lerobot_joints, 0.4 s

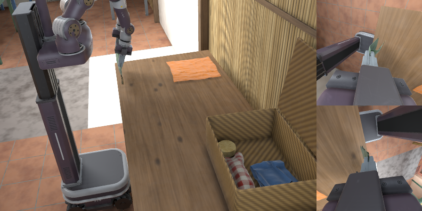R joints -40 47 23 95 23 31 107, 286 56 174, -31 1 -95, -95 -1 31, 3. L joints 23 34 38 101 -17 24 84, 283 311 176, -32 0 -95, 95 -1 -32, 3. Torso joints 885. Base. Camera 273 -1733 1011, 10 83 -54, 98 -17 -8
{"right_j1.pos": -39.5, "right_j2.pos": 46.7, "right_j3.pos": 22.9, "right_j4.pos": 95.4, "right_j5.pos": 23.4, "right_j6.pos": 30.7, "right_j7.pos": 107.3, "right_grip.pos": 3, "left_j1.pos": 22.5, "left_j2.pos": 34.0, "left_j3.pos": 38.5, "left_j4.pos": 101.1, "left_j5.pos": -17.0, "left_j6.pos": 24.4, "left_j7.pos": 83.7, "left_grip.pos": 3, "t1.pos": 884.6, "forward.pos": 0.0, "left.pos": 0.0, "turn_left.pos": 0.0}

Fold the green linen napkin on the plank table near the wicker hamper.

{"right_j1.pos": -39.6, "right_j2.pos": 46.6, "right_j3.pos": 23.0, "right_j4.pos": 95.5, "right_j5.pos": 23.4, "right_j6.pos": 30.7, "right_j7.pos": 107.3, "right_grip.pos": 6, "left_j1.pos": 22.5, "left_j2.pos": 34.0, "left_j3.pos": 38.5, "left_j4.pos": 101.1, "left_j5.pos": -17.1, "left_j6.pos": 24.5, "left_j7.pos": 83.9, "left_grip.pos": 6, "t1.pos": 884.6, "forward.pos": 0.0, "left.pos": -0.1, "turn_left.pos": 0.0}
